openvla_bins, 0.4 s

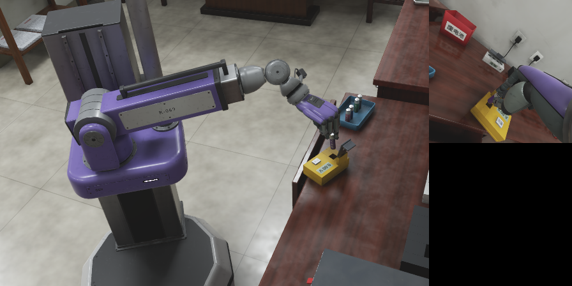R 319 -22 1323, 30 80 51, 75 13 -64, 0, tips 15 38 122, 16 61 122, 7 32 71, -8 28 64, -17 31 56. Camera 990, -12 -74 -66

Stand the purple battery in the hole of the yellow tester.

128 138 127 134 129 133 0 128 128 128 128 128 128 128 128 128 128 128 128 128 128 128
